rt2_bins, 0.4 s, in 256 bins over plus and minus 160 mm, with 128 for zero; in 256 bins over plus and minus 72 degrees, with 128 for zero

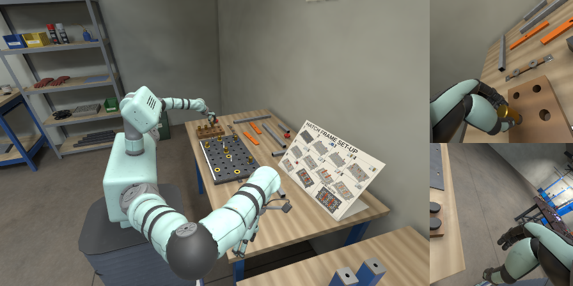R 361 -378 171, 0 0 -100, -82 -58 0, 45, tips 12 10 104, 18 68 105, 3 68 106. L 510 658 43, 1 0 -100, -86 -50 -1, 17, tips 13 -24 105, 17 -54 106, 3 -54 105. Base. Camera 213 -698 762, 19 82 -54, 97 -25 -5

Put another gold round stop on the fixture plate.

0 128 128 128 128 128 128 110 128 128 128 128 128 128 128 128 128 128 108 176 128 128 128 246 128 128 128 128 128 128 128 128 128 128 128 128
